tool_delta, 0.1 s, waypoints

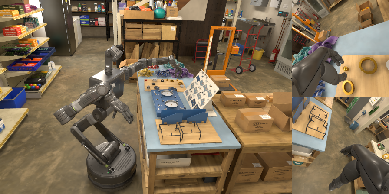R -118 719 1006, 0 100 0, 97 0 -26, 96, tips 15 -12 123, 21 106 124, 4 106 125, -13 107 122, -28 104 102. L 383 882 2076, -1 100 -1, -82 -2 -57, 28, tips 15 -25 124, 23 -68 125, 6 -68 125, -10 -40 66, -22 -39 60. Base. Camera 962, 2 49 87, 100 -3 0

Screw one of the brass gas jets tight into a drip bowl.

R499500500 L487486516502499498501t500500500i500500500m500500500r500500500l501500501 B499501501
